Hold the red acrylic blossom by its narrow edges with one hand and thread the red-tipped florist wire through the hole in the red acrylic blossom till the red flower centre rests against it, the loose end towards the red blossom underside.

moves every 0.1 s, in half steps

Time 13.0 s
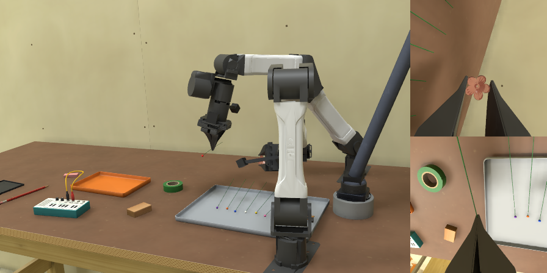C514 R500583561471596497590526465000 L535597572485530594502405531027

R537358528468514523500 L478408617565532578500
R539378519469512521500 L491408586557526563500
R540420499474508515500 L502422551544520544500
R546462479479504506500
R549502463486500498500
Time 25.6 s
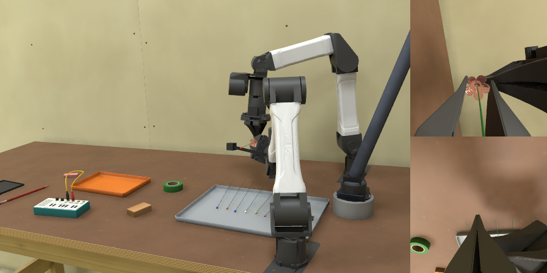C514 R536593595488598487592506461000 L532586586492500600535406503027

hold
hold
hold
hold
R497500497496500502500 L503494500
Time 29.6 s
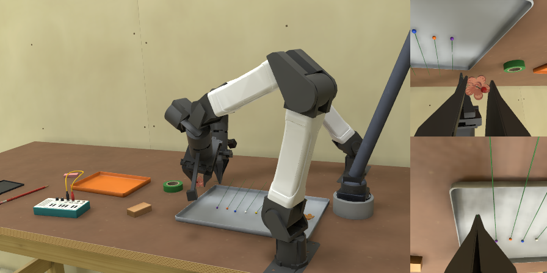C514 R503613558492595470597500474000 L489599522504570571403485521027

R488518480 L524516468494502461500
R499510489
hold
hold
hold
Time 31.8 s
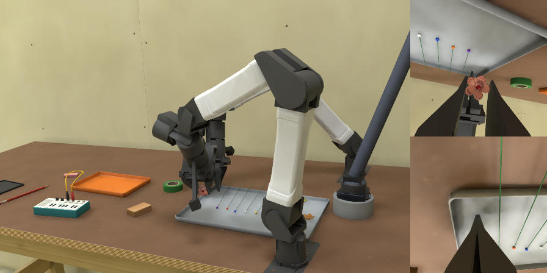C514 R502618558495595468597497475000 L492603518516570569402502520027

hold
hold
R499496502502498501512
hold
hold
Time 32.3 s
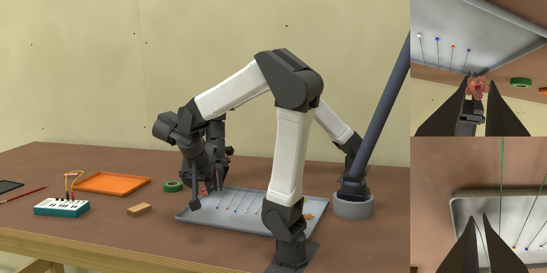C514 R502618558495595468597497476012 L492603518516570569402502520027

hold
R499496504
hold
hold
hold
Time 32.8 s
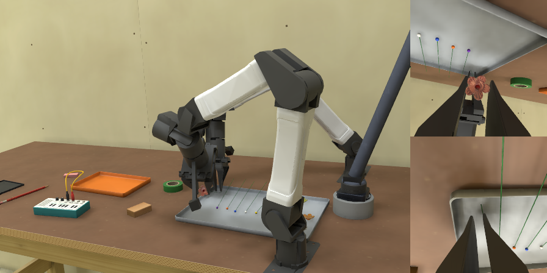C514 R502618559495595468597497476012 L492603518516570569402502520027

hold
hold
R500490503 L500496500
R502480501 L500496497
R502464501502500501500 L499492492
R504446501 L500492484
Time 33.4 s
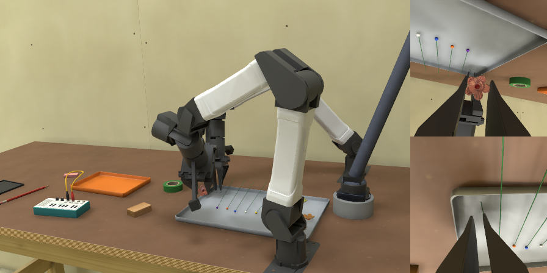C514 R502616558494595468597498476012 L492602517515570570402501519027

R507426504501502498500 L501498480503502500500
R510414506 L503510481
R515420507 L505528488
R520436507 L505546494
R526464506 L500556500
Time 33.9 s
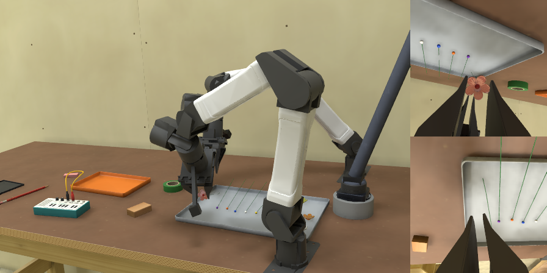C514 R500602558491594467597501476012 L492605514516570569402503519027

R525484508 L493558505
R520498507 L488554505
L486546507
L486536504
L486526504
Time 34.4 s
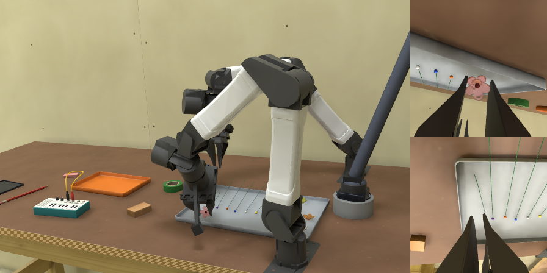C514 R502600558494595468597498476012 L493616512517571569402505519027

L487514503
L489506504
hold
L496500505
hold
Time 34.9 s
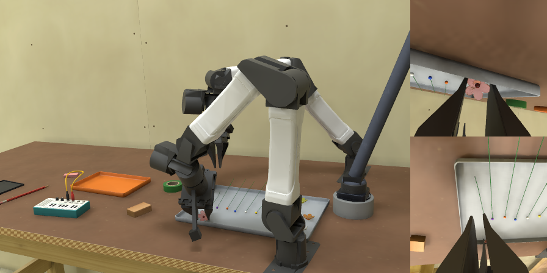C514 R503600559494595468597498476012 L491618512515570570402502519027

hold
L499498504503502503517
hold
hold
hold
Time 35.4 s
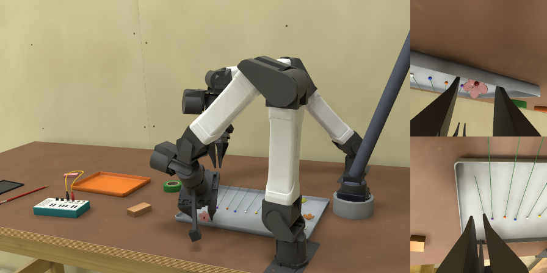C514 R503600559494595468597498476012 L491618512515570570402502519044

hold
hold
L499494502
L497488497
L498478493
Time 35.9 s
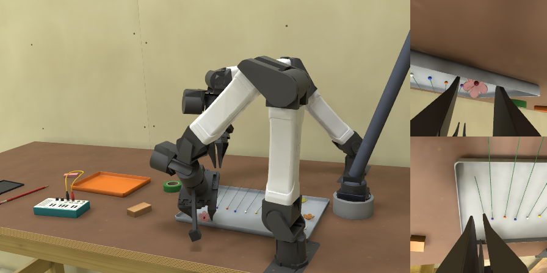C514 R503600559494595468597498476012 L491618512515570570402501519044

L499466489503502500500
L501454480
L503442471
L505430463
L509426458
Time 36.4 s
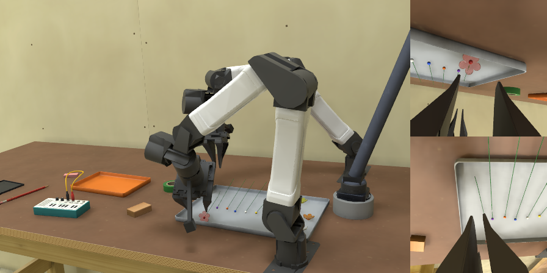C514 R503600559494595468597498476012 L487609509511569571402498518044

L515436460
L523452467498506490500
hold
L523486488
hold
